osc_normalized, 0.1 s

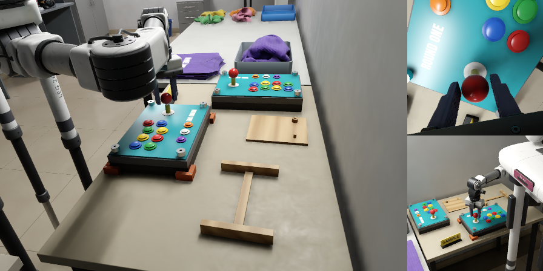R 464 240 103, 0 0 -100, -70 -71 0, 42. Base. Camera 881 -501 480, -32 79 -52, 94 34 -7

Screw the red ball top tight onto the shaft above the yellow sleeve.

[0.000, 0.000, 0.000, -0.005, 0.005, 0.327, 0.24, 0.000, 0.000, 0.000]
